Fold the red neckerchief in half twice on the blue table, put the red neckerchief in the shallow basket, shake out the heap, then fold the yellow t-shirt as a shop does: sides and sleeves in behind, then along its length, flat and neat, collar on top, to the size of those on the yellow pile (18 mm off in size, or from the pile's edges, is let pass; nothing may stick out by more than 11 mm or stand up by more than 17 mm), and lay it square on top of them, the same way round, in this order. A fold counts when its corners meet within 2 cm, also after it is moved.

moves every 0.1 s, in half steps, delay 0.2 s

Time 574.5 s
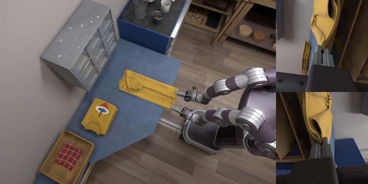C570 R579795356407519532483402508006e631716337 L569794327416519551517598492006e623716293

R528496489498500496500 L528496489498500496500
R527496487498500496500 L527496487498500496500
R525496488498500496500 L527498487498500496500
R525498488498500496500 L524496491498500496500
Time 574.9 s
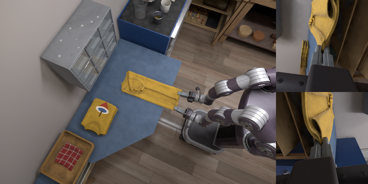C570 R585795353408522532480403509006e631714334 L575794324417522550520597490006e625713294

R524496489497500497500 L524496491498500496500
R524496491497500497500 L523496492498500496500
R523498492498500496500 L520498491498500496500
R520498491 L518498492
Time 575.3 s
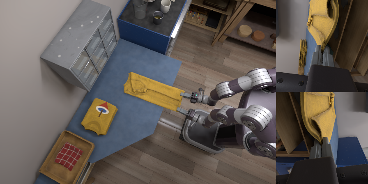C570 R590794351408525531477403511006e632712331 L579794322417525550523597489006e627711294

R516498492499500498500 L516498492499500498500
R515498493499500498500 L514498496499500498500
hold
hold
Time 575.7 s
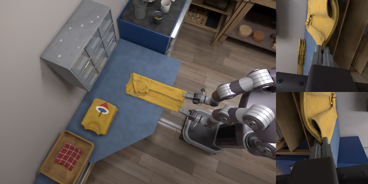C570 R593794350409527531475404512006e633711329 L583794321418527550525596488006e628710295

hold
hold
L502498499
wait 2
Le505498491
Le511498486
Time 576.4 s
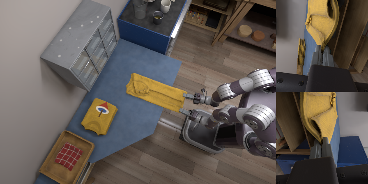C570 R593794350409527531475404512006e633711329 L583794321418527550524596488006e629710295

R502492499497500495500 L500492500497500495500
R498482501495498489500 L496480502495498489500
R493472503492498484500 L493470503492498484500
R492468506491498480500 L491466504491498480500
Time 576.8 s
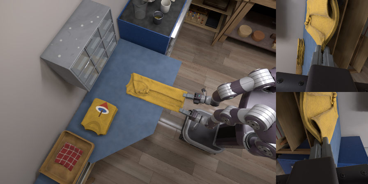C570 R593792350410531530471405513006e632707330 L582792321419531549528595487006e629705294

R489466505490498478500 L489464505491496480500
R489466505490498478500 L487464506490498478500
R487466506490498478500 L485464507490498478500
R484468508490498478500 L484466508490498478500
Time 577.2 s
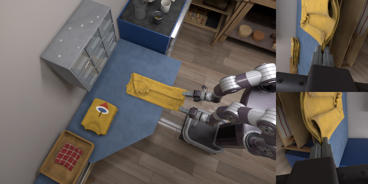C570 R591786351416547526457412519006e628691335 L580784322424547545543588481006e626689294

R482470508490500478500 L480468509492500477500
R480470509492500477495 L476468511491500476500
R478472510491500476500 L475470512489500476500
R475472512489500476500 L475470512489500476500
